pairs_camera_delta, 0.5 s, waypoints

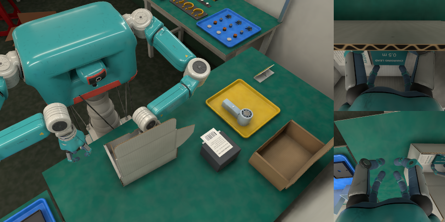R -318 153 876, 3 62 78, 97 16 -17, 31, tips 0 -22 123, 22 0 123, 0 22 123, -22 0 123. L -76 160 1025, 2 62 79, 25 -77 59, 75, tips 0 44 123, 46 0 123, 0 -44 123, -45 0 123. Base. Camera 941, 0 -59 -81

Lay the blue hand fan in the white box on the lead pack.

R: position x=+0 y=+0 z=+0 grip=+1 thumb thumb_x=+0 thumb_y=+0 thumb_z=+0 index index_x=+1 index_y=+0 index_z=+0 middle middle_x=+0 middle_y=+0 middle_z=+0 ring ring_x=+0 ring_y=+0 ring_z=+0 | L: position x=-5 y=-48 z=-50 rotation rx=-7.7 ry=+4.2 rz=-3.0 grip=+1 thumb thumb_x=+0 thumb_y=+0 thumb_z=+0 index index_x=-1 index_y=+0 index_z=+0 middle middle_x=+0 middle_y=-1 middle_z=+0 ring ring_x=+0 ring_y=+0 ring_z=+0 | base forward=+0 left=+0 turn_left=+0.0
